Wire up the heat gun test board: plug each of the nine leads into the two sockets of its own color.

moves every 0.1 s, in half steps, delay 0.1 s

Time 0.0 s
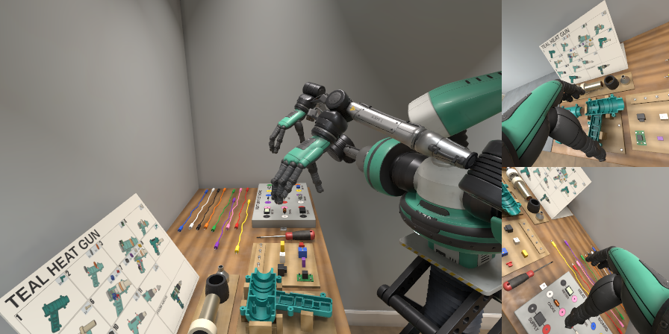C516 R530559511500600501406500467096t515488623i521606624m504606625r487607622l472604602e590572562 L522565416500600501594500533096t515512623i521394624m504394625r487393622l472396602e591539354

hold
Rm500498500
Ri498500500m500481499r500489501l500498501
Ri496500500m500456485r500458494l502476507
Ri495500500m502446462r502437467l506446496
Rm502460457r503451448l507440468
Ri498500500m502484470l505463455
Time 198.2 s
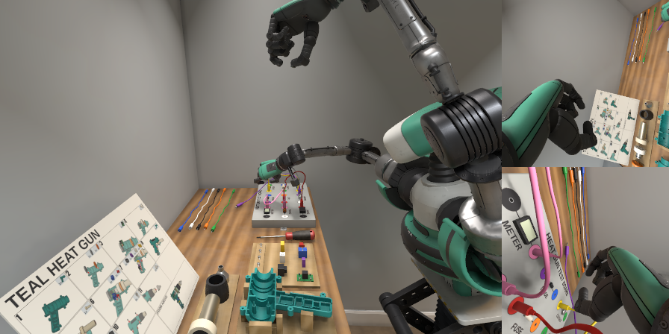C516 R510598547498567574400506493011t517529607i517566608m507543574r490540566l478539559e608573555 L514494405465592483566512426013t517473607i517434607m506456575r490460566l479461559e577521360

R500482500
hold
hold
hold
R500496500497502500500
R494478503486508500500e496482496
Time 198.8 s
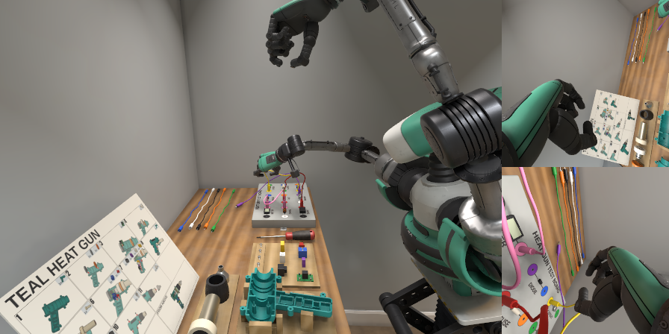C516 R510595547499567574400506493011t517529607i517566608m507543574r490540566l478539559e607573554 L513494405465592483566512426013t517473607i517434607m506456575r490460566l479461559e577521360

R489456509475514500500
R485448510467518502500
R482454510465518502500
R479462510466518503500
R476468513468518504500
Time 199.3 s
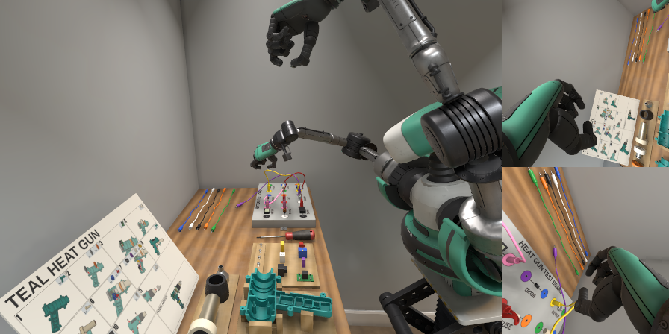C516 R506585548507583555400505505011t517529607i517566608m507543574r490540566l478539559e602567552 L513494405465592483566512426013t517473607i517434607m506456575r490460566l479461559e577521360

R475478514466518506500
R473484516466518506500
R473492516468518507500
R473498516468520510500
R473506519468520510500
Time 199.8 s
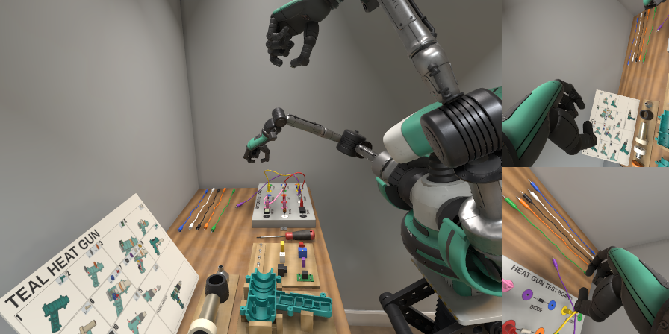C516 R500582551509596527402504520011t517529607i517566608m507543574r490540566l478539559e597565549 L513494405465592483566512426013t517473607i517434607m506456575r490460566l479461559e577521360

R473512519468518510500
R472522517469518512500
R473528516469518514500
R473538516469518514500
R475548517469518514500
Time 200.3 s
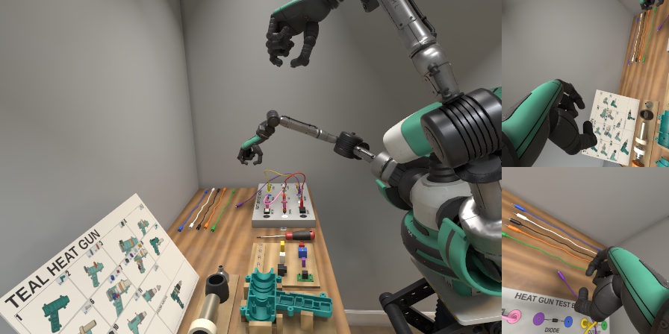C516 R492587554501600498406502535011t517529607i517566608m507543574r490540566l478539559e595568549 L513494405465592483566512426013t517473607i517434607m506456575r490460566l479461559e577521360

R476558516470518516500e511524511
R477566514469518517500e518524513
R480578511470518519500
R483592511470518519500
R487602510473518519500
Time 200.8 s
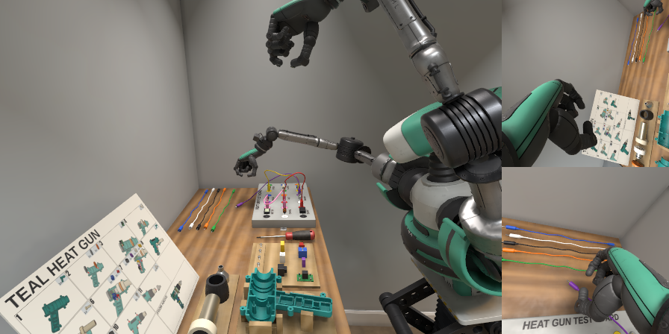C516 R486602556487596474412501548011t517529607i517566608m507543574r490540566l478539559e598573551 L513494405465592483566512426013t517473607i517434607m506456575r490460566l479461559e577521360

R490602510476516519500
R494566506485510513500
R499526501
hold
hold
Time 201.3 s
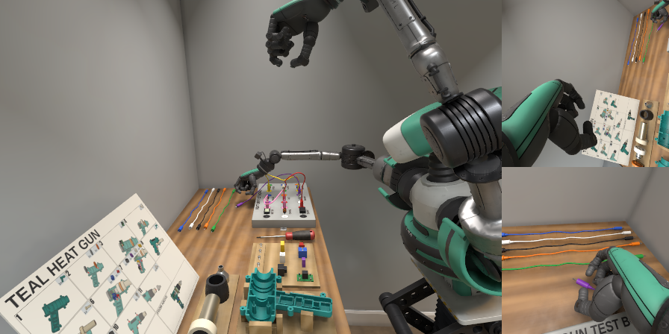C516 R483621558473588460418500557011t517529607i517566608m507543574r490540566l478539559e602580554 L513494405465592483566512426013t517473607i517434607m506456575r490460566l479461559e577521360

R492522506500514500500
R482546513500526500500
R479562513501530499500
R482556513500526500500
R490548507500516500500e486500494
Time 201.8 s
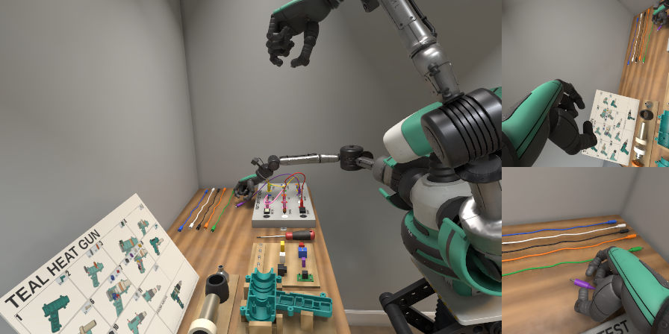C516 R480628560468588465426500567011t517529607i517566608m507543574r490540566l478539559e600581553 L513494405465592483566512426013t517473607i517434607m506456575r490460566l479461559e577521360

R496534504e490498496
R500516500e496500499
hold
Rt500499500
Ri500499500
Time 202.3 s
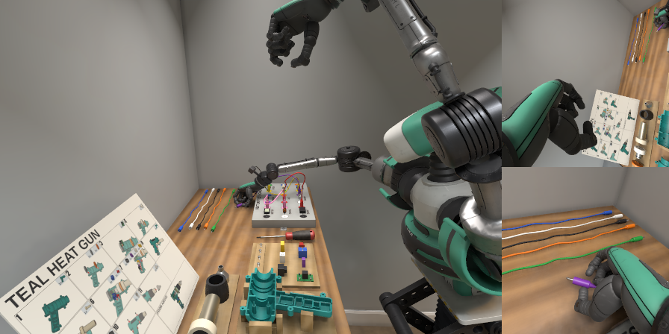C516 R479636560465588467431500573011t517529606i518566608m507543574r490540566l478539559e598582552 L514494405465592483566512426013t517473607i517434607m506456575r490460566l479461559e577521360

Rt500502500i500497500
Rt500504500i500495500
Ri500495500
Rt500503500i500495500
Ri501495500
Rt500502500i501495500
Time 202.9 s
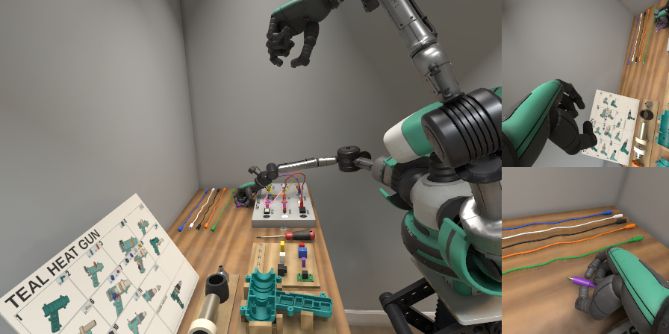C516 R479636560465588467431500572005t517532606i518561608m507543574r490540566l478539559e598582552 L514494405465592483566512426013t517473607i517434607m506456575r490460566l479461559e577521360

Rt500502500i501495500
Rt500500499i500499500
Rt500503498i500496498m500500499r500500499l501500499
Rt501507497i501494497m500500497r500500497l501500497
Ri501493497
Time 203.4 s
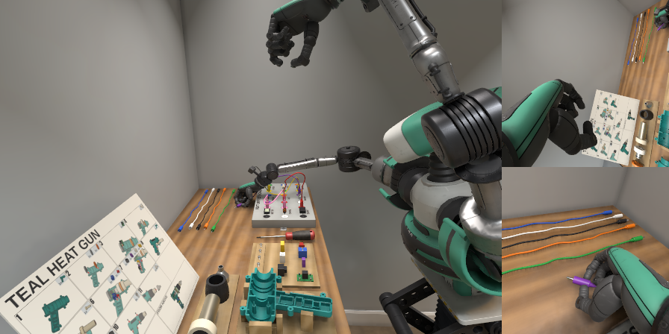C516 R479636560465588467431500572002t518533606i519557607m507543573r490540565l479539559e598582552 L513494405465592483566512426013t517473607i517434607m506456575r490460566l479461559e577521360

R500494500m500500497r500500497l500500497
R500486500t500507497m500500497r500500497
R500474500t500506497m500500497l500500498
R501464499t500504498i501496498m500500497r500500497l501501498
R501454499t500503499m500500497l500501498
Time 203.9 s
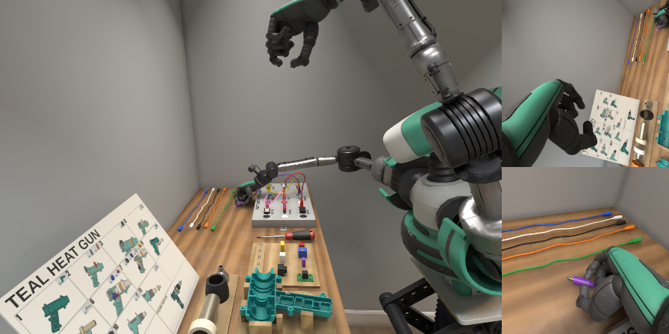C516 R479633561465588467431500572001t517534606i519556608m507543569r490540561l479540555e598582552 L513494405465592483566512426013t517473607i517434607m506456575r490460566l479461559e577521360

R501450499r500501498
R501466501m500501499
Rr499501500
R500498500
hold
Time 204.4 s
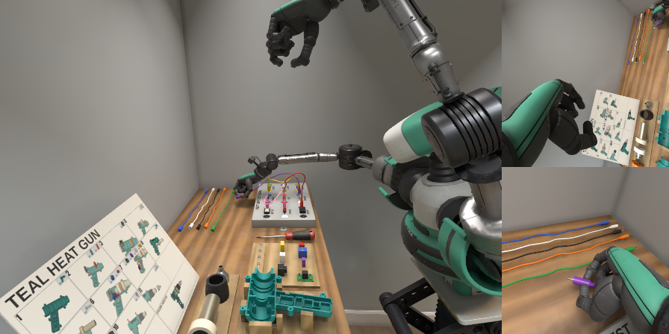C516 R479625561465588467431500572002t517534606i519556608m507544566r490541558l478541553e599580552 L514494405465592483566512426013t517473607i517434607m506456575r490460566l479461559e577521360

hold
R509462525506494494500
R519424552514488489500
R526400565520482483500t501504498
R527402561522480480500i500496498
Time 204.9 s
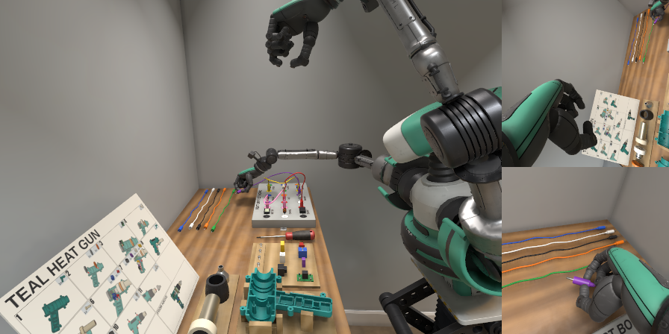C516 R480618566470590470428500570002t517534606i519556608m507544566r490541559l478541553e598578552 L513494405465592483566512426013t517473607i517434607m506456575r490460566l479461559e577521360

R527402555525478480500
R529404551527478481500t500505498i501495498m500500499r500501499e474458483
R531406548530478481500l500501499e477454478
R536406544531478483500m500500498r500501498e477456480
R538412535531478483500t501504498i501496498m500500499r500501499e484462482
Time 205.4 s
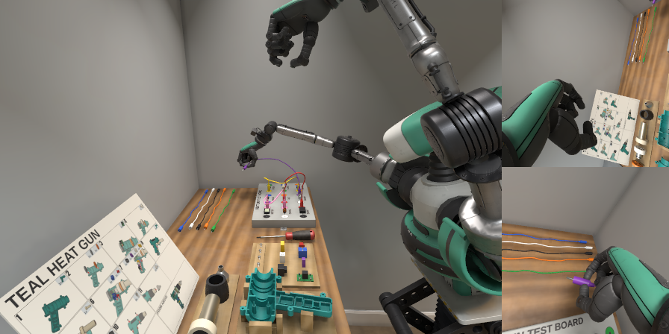C516 R489591582492599490416498553001t517534606i519556608m507544565r490542558l478541553e591567547 L513494405465592483566512426013t517473607i517434607m506456575r490460566l479461559e577521360

R541414527531478486500e494458489
R544416518532478487500t501505498i501495497
R550418510532478487500t500504499i500496498m500500501r500500501
R554422497534478488500t500504498l501499501
R558428487534478488500
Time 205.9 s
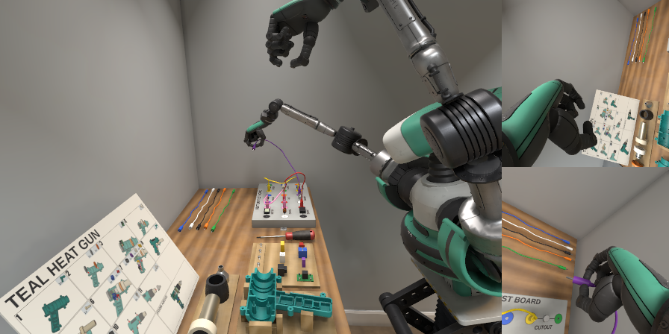C516 R501569589503598517406497535002t517534607i519556608m507544565r490543558l478542552e594559547 L513494405465592483566512426013t517473607i517434607m506456575r490460566l479461559e577521360

R565434471532478490500t501505498i501495498
R570440457532480493500t500506497i501494497m500500499r500500499l500501499
R573452443534480494500r500500498
R570466429534478494500t500507497i501493496m500501498l500501498
R557490419532478496500t501508497r500501499
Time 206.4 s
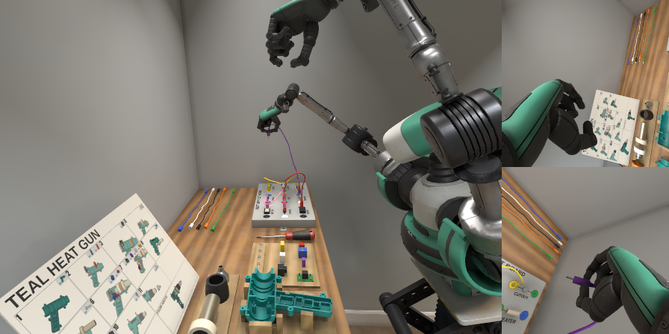C516 R517554582504590544402495518001t517534606i518556608m507544564r490542557l478542552e606561551 L513494405465592483566512426013t517473607i517434607m506456575r490460566l479461559e577521360

R538516416534480497500
R509550419533482498500
R485578424528482500500
R467598437523484500500
R460604449517488500500
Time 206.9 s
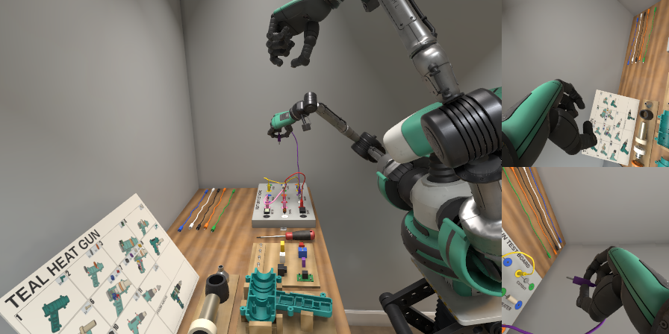C516 R523562561493571570400494497001t517534607i519556608m507545563r490543556l478542551e617573556 L514494405465592483566512426013t517473607i517434607m506456575r490460566l479461559e577521360

R457608461508494500500
R459608468t501506497r500500499
R464610476t501504498i501496498e491508497
R470610482t501503498m500499501r500499501l501500501e493508499
R477604489m500499502l501499502e494510500
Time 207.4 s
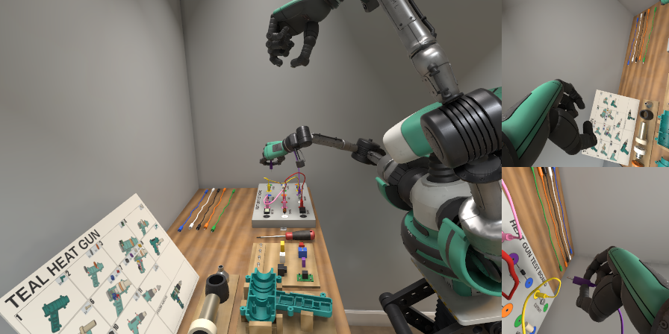C516 R512590552491567574400494493002t517534607i519556608m507545563r490543556l478542551e615576556 L513494405465592483566512426013t517473607i517434607m506456575r490460566l479461559e577520360

R483598494e493512501
R487580499t500504498r500500501e496510501
R493564499m500500501e497508500
R497536500e499504501
R500512500r500500501
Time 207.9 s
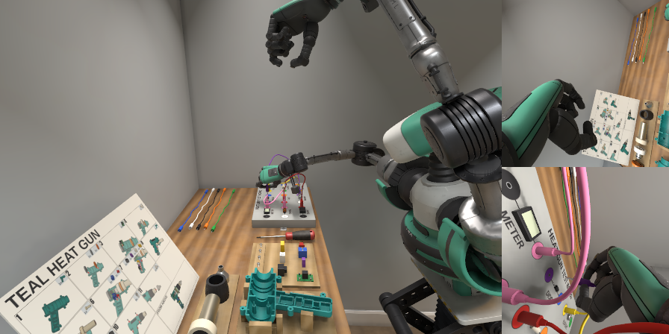C516 R509612551491567574400494493001t517534606i519556608m507544565r490542558l479541553e614578556 L513494405465592483566512426013t517473607i517434607m506456575r490460566l479461559e577521360

R500498500501500501500
hold
hold
hold
R501514501
R503528503
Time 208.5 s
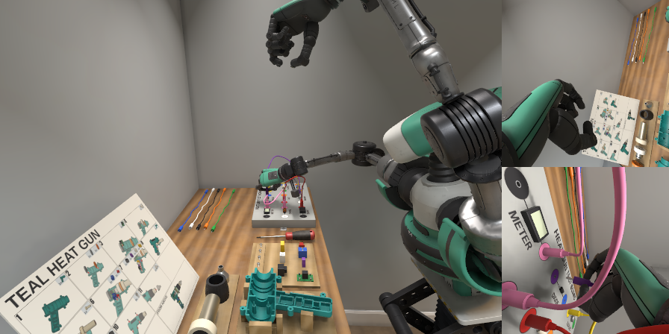C516 R509612551490566574400494492001t517534606i519556608m507544565r490542559l479541553e614578556 L513494405465592483566512426013t517473607i517434607m506456575r490460566l479461559e577521360

R503530500
R501520499
R500512500
R500508500
R501504496
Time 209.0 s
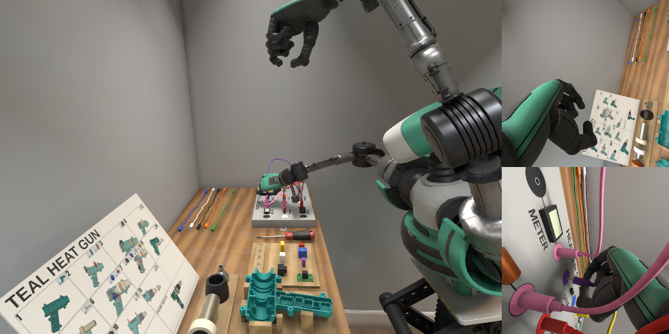C516 R509618551490566574400494492001t517534606i519556608m507544565r490542559l479541553e614579556 L513494405465592483566512426013t517473607i517434607m506456575r490460566l479461559e577521360

R501500493
R501500490
R501502490499500499500t501503499
hold
Rt501504498
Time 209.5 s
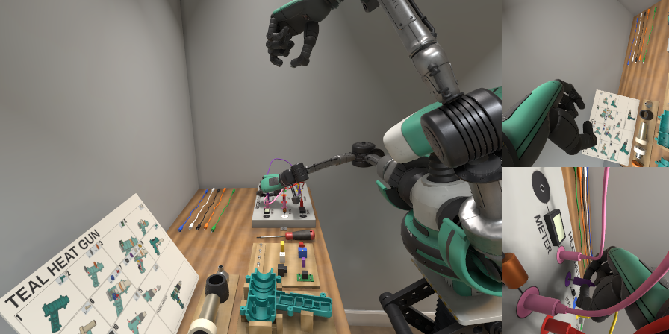C516 R509618549490567574400494492001t517534606i519556608m507544565r490542559l479541553e613579556 L514494405465592483566512426013t517473607i517434607m506456575r490460566l479461559e577521360

Rt501505498i501495498m500500499r500500499
Rt501506497i501494497r499500498l500501499
Rt501507497i501493496m500501498
Rr500501498l500501499
R501502501t501508497i501492496l500500499
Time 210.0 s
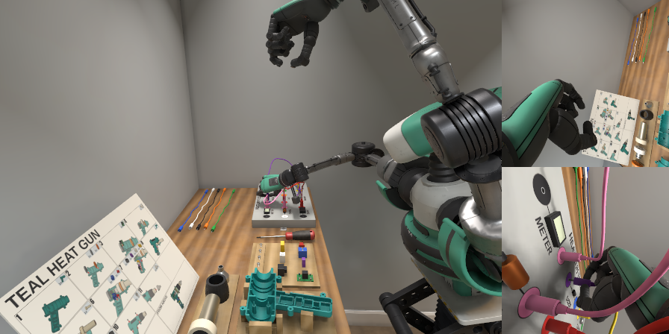C516 R509619549491567574400494492001t517534606i519556608m507545564r490542557l478542552e613579556 L514494405465592483566512426013t517473607i517434607m506456575r490460566l479461559e577521360

Rt502512494i502488493r500501500
R500502500t503521488i504481487m500499501r500499501l500499501
R501504499t505528480i505474478
R503510500i502474478r500500499
R503516500i505473477m500500499l500501499
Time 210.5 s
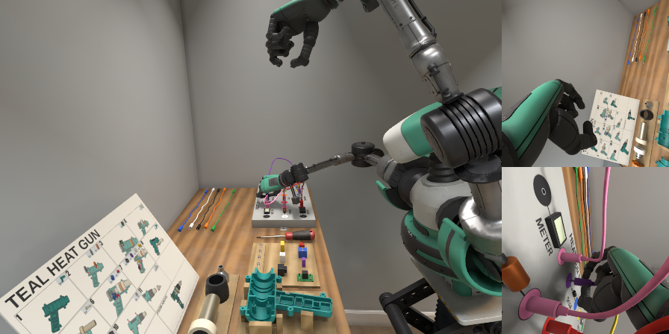C516 R509619549491567574400494492000t515536606i519557609m507544564r490542557l478541552e613579556 L513494405465592483566512426013t517473607i517434607m506456575r490460566l479461559e577521360

R501522501
R501528501t507527480
R501528501
R503530503
R503528503
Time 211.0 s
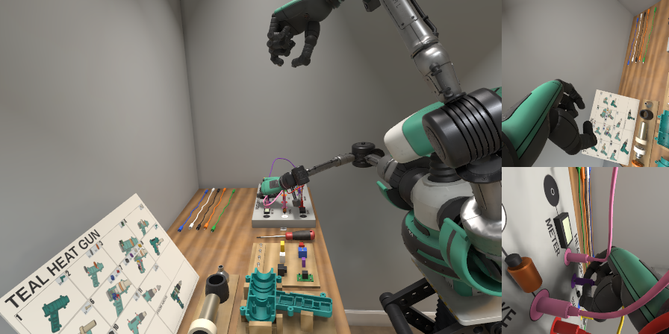C516 R509621549490567574401493492000t513537605i518558609m507544563r490543556l478542551e613579556 L514494405465592483566512426013t517473607i517434607m506456575r490460566l479461559e577521360

hold
hold
hold
hold
hold
